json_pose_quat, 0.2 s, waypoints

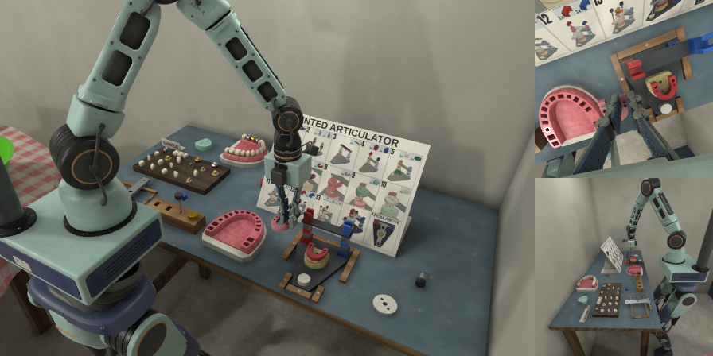R 319 -313 945, -1 -7 -100, -9 -99 7, 12. Base. Camera -387 -623 1586, 73 39 -56, 47 -88 1
{"arm": {"position": [0.319, -0.313, 0.945], "rotation": [0.034, 0.998, -0.046, -0.002], "gripper": 0.012}, "base": [0.000, 0.000, 0.000]}

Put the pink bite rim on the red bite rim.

{"arm": {"position": [0.309, -0.365, 0.941], "rotation": [0.021, 0.999, -0.029, -0.001], "gripper": 0.009}}
